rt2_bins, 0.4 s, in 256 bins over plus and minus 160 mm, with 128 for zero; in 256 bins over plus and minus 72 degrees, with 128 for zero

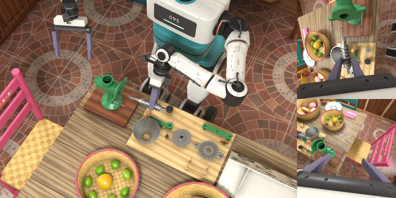R 477 -293 279, 43 25 -87, 44 -90 -5, 128. L 444 86 174, 41 5 -91, -89 -20 -42, 35. Base. Camera 1127 525 1664, -41 -27 -87, -55 84 -1

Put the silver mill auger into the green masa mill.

0 128 128 128 128 128 128 0 126 124 127 131 127 121 206 128 128 128
